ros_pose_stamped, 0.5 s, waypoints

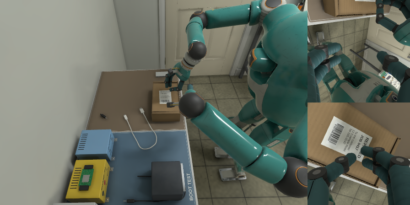R 522 -16 113, 44 -5 -90, 46 -84 27, 7, tips 0 -13 145, 12 11 146, -12 13 147. L 451 147 191, -15 -68 -71, 3 -73 69, 59, tips 0 39 145, 12 -38 147, -12 -38 146. Base. Camera 573 642 763, 4 -65 -76, -100 0 -5
right_pose: {position: {x: 0.5221, y: -0.0163, z: 0.1128}, orientation: {x: 0.936, y: 0.267, z: 0.211, w: 0.085}}
right_gripper: {position: 0.0074}
right_thumb: {thumb_x: 0.0000, thumb_y: -0.0126, thumb_z: 0.1450}
right_index: {index_x: 0.0115, index_y: 0.0112, index_z: 0.1461}
right_middle: {middle_x: -0.0115, middle_y: 0.0125, middle_z: 0.1469}
left_pose: {position: {x: 0.4506, y: 0.1469, z: 0.1909}, orientation: {x: 0.926, y: -0.013, z: -0.078, w: 0.370}}
left_gripper: {position: 0.0593}
left_thumb: {thumb_x: 0.0000, thumb_y: 0.0388, thumb_z: 0.1455}
left_index: {index_x: 0.0115, index_y: -0.0377, index_z: 0.1468}
left_middle: {middle_x: -0.0115, middle_y: -0.0376, middle_z: 0.1465}
base: {forward: 0.0000, left: 0.0000, turn_left: 0.000}

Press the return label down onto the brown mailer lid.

right_pose: {position: {x: 0.5284, y: -0.0067, z: 0.0854}, orientation: {x: 0.936, y: 0.267, z: 0.213, w: 0.084}}
right_gripper: {position: 0.0080}
right_thumb: {thumb_x: 0.0000, thumb_y: -0.0131, thumb_z: 0.1452}
right_index: {index_x: 0.0115, index_y: 0.0117, index_z: 0.1463}
right_middle: {middle_x: -0.0115, middle_y: 0.0123, middle_z: 0.1469}
left_gripper: {position: 0.0599}
left_thumb: {thumb_x: 0.0000, thumb_y: 0.0391, thumb_z: 0.1455}
left_index: {index_x: 0.0115, index_y: -0.0381, index_z: 0.1468}
left_middle: {middle_x: -0.0115, middle_y: -0.0379, middle_z: 0.1463}
base: {forward: 0.0001, left: 0.0001, turn_left: 0.000}
